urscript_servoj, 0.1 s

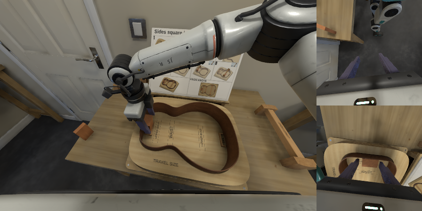R joints 109 -5 -111 89 -71 80 7, 386 38 80, 3 -19 -98, 98 -17 6, 78. L joints 87 135 -80 130 -73 94 -89, 144 475 125, 2 -17 -98, -100 -10 0, 74. Torso joints 396. Base. Head 0 50. Camera 147 1 480, 64 0 -77, 0 -100 0
servoj([1.9078, -0.0894, -1.9356, 1.5524, -1.2457, 1.3907, 0.1290]) # right
rq_move(99) # right
servoj([1.5119, 2.3616, -1.3987, 2.2654, -1.2806, 1.6432, -1.5495]) # left
rq_move(107) # left
set_torso([0.396])
set_base([0.000, 0.000, 0.0000])
set_head([0.0023, 0.8784])

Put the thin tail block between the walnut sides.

servoj([1.9404, 0.0285, -1.9442, 1.7046, -1.2469, 1.3582, 0.2385]) # right
servoj([1.5120, 2.3621, -1.3980, 2.2666, -1.2803, 1.6433, -1.5488]) # left
set_base([0.000, 0.000, -0.0001])
